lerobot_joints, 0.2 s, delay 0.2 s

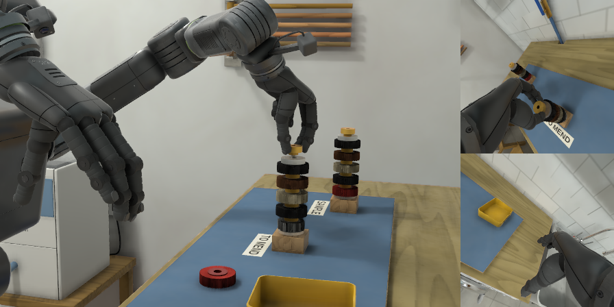R joints 6 119 26 104 108 -68 27, 470 -382 1083, 0 0 -100, 100 0 0, 96, tips 15 -12 123, 21 106 124, 4 106 125, -13 107 122, -28 104 102. L joints 134 10 -107 66 89 -108 106, 596 119 1063, -1 0 -100, -48 -88 0, 20, tips 15 -29 124, 24 -64 125, 7 -66 125, -9 -41 58, -21 -41 52. Torso joints 174. Camera 766 -897 1233, -26 95 -18, 96 27 1
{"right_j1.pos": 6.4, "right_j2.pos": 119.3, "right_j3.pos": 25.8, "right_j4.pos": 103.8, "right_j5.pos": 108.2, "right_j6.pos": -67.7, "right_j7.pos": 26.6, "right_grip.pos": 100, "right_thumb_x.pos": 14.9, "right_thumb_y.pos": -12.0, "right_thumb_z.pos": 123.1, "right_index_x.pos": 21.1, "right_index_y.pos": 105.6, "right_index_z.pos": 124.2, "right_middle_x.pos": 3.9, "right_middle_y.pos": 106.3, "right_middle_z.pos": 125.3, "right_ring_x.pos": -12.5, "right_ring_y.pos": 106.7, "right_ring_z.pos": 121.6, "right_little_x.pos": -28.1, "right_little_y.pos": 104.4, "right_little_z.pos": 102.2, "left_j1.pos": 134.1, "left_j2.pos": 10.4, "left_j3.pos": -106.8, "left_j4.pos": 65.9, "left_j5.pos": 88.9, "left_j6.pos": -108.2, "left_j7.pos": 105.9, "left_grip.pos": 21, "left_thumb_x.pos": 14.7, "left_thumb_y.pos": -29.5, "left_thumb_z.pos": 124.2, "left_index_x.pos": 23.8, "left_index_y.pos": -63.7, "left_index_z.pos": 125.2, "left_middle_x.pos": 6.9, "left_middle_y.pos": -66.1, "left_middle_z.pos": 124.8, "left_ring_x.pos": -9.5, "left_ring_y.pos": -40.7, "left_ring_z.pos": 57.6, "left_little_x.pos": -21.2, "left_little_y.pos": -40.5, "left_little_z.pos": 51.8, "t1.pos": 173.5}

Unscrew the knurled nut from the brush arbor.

{"right_j1.pos": 6.5, "right_j2.pos": 119.2, "right_j3.pos": 25.8, "right_j4.pos": 104.1, "right_j5.pos": 108.1, "right_j6.pos": -67.7, "right_j7.pos": 26.9, "right_grip.pos": 100, "right_thumb_x.pos": 14.9, "right_thumb_y.pos": -12.0, "right_thumb_z.pos": 123.1, "right_index_x.pos": 21.1, "right_index_y.pos": 105.6, "right_index_z.pos": 124.3, "right_middle_x.pos": 3.9, "right_middle_y.pos": 106.3, "right_middle_z.pos": 125.3, "right_ring_x.pos": -12.6, "right_ring_y.pos": 106.7, "right_ring_z.pos": 121.6, "right_little_x.pos": -28.2, "right_little_y.pos": 104.3, "right_little_z.pos": 102.2, "left_j1.pos": 135.0, "left_j2.pos": 2.6, "left_j3.pos": -114.9, "left_j4.pos": 53.2, "left_j5.pos": 97.8, "left_j6.pos": -113.9, "left_j7.pos": 116.1, "left_grip.pos": 6, "left_thumb_x.pos": 18.2, "left_thumb_y.pos": -56.2, "left_thumb_z.pos": 114.1, "left_index_x.pos": 21.5, "left_index_y.pos": -49.4, "left_index_z.pos": 120.4, "left_middle_x.pos": 5.8, "left_middle_y.pos": -53.1, "left_middle_z.pos": 119.5, "left_ring_x.pos": -10.4, "left_ring_y.pos": -41.5, "left_ring_z.pos": 56.7, "left_little_x.pos": -21.0, "left_little_y.pos": -40.9, "left_little_z.pos": 51.4, "t1.pos": 174.1}
